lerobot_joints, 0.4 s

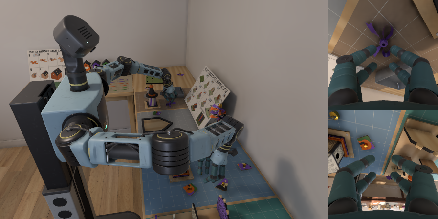R joints 101 30 -115 73 -66 92 -64, 493 -191 992, -33 -7 -94, 21 -98 0, 29, tips 18 -22 131, 19 22 131, -19 22 131, -19 -22 131. L joints 86 69 -113 57 -88 52 124, 510 634 891, 22 21 -95, -68 73 0, 23, tips 19 20 131, 19 -19 131, -19 -20 131, -19 20 131. Torso joints 746. Base. Camera 248 -726 1636, 13 85 -52, 99 -16 -1
{"right_j1.pos": 100.7, "right_j2.pos": 30.0, "right_j3.pos": -114.6, "right_j4.pos": 73.4, "right_j5.pos": -66.1, "right_j6.pos": 92.1, "right_j7.pos": -63.7, "right_grip.pos": 26, "right_thumb_x.pos": 18.5, "right_thumb_y.pos": -22.4, "right_thumb_z.pos": 131.4, "right_index_x.pos": 18.6, "right_index_y.pos": 22.4, "right_index_z.pos": 131.1, "right_middle_x.pos": -18.6, "right_middle_y.pos": 22.3, "right_middle_z.pos": 131.3, "right_ring_x.pos": -18.6, "right_ring_y.pos": -22.2, "right_ring_z.pos": 130.8, "left_j1.pos": 86.0, "left_j2.pos": 69.1, "left_j3.pos": -112.6, "left_j4.pos": 57.3, "left_j5.pos": -87.5, "left_j6.pos": 51.9, "left_j7.pos": 124.2, "left_grip.pos": 21, "left_thumb_x.pos": 18.5, "left_thumb_y.pos": 20.0, "left_thumb_z.pos": 130.7, "left_index_x.pos": 18.6, "left_index_y.pos": -19.5, "left_index_z.pos": 131.2, "left_middle_x.pos": -18.6, "left_middle_y.pos": -19.6, "left_middle_z.pos": 130.7, "left_ring_x.pos": -18.6, "left_ring_y.pos": 19.7, "left_ring_z.pos": 130.8, "t1.pos": 746.5, "forward.pos": 0.0, "left.pos": 0.0, "turn_left.pos": 0.0}

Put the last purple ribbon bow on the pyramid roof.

{"right_j1.pos": 100.7, "right_j2.pos": 30.0, "right_j3.pos": -114.6, "right_j4.pos": 73.3, "right_j5.pos": -66.1, "right_j6.pos": 92.2, "right_j7.pos": -63.7, "right_grip.pos": 26, "right_thumb_x.pos": 18.5, "right_thumb_y.pos": -22.6, "right_thumb_z.pos": 131.5, "right_index_x.pos": 18.6, "right_index_y.pos": 22.5, "right_index_z.pos": 131.1, "right_middle_x.pos": -18.6, "right_middle_y.pos": 22.4, "right_middle_z.pos": 131.2, "right_ring_x.pos": -18.6, "right_ring_y.pos": -22.3, "right_ring_z.pos": 130.8, "left_j1.pos": 82.3, "left_j2.pos": 66.5, "left_j3.pos": -112.4, "left_j4.pos": 53.2, "left_j5.pos": -85.0, "left_j6.pos": 49.0, "left_j7.pos": 122.5, "left_grip.pos": 8, "left_thumb_x.pos": 18.5, "left_thumb_y.pos": 13.0, "left_thumb_z.pos": 130.6, "left_index_x.pos": 18.6, "left_index_y.pos": -11.5, "left_index_z.pos": 130.7, "left_middle_x.pos": -18.6, "left_middle_y.pos": -12.8, "left_middle_z.pos": 130.7, "left_ring_x.pos": -18.6, "left_ring_y.pos": 12.9, "left_ring_z.pos": 130.8, "t1.pos": 746.5, "forward.pos": 0.1, "left.pos": 0.0, "turn_left.pos": 0.0}
